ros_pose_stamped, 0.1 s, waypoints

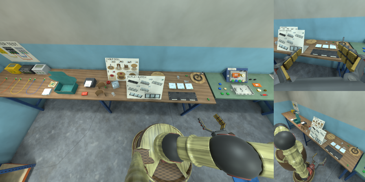R 245 -377 1134, 96 20 -17, 20 -98 2, 132. Base. Camera 35 180 1880, 50 2 -86, 3 -100 -1
pose: {position: {x: 0.2455, y: -0.3771, z: 1.1343}, orientation: {x: -0.761, y: -0.085, z: -0.641, w: 0.058}}
gripper: {position: 0.1320}
base: {forward: 0.0000, left: 0.0000, turn_left: 0.000}

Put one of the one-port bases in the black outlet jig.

pose: {position: {x: 0.2869, y: -0.2949, z: 1.1556}, orientation: {x: -0.830, y: -0.098, z: -0.532, w: 0.139}}
gripper: {position: 0.1060}
base: {forward: -0.0001, left: -0.0004, turn_left: 0.000}
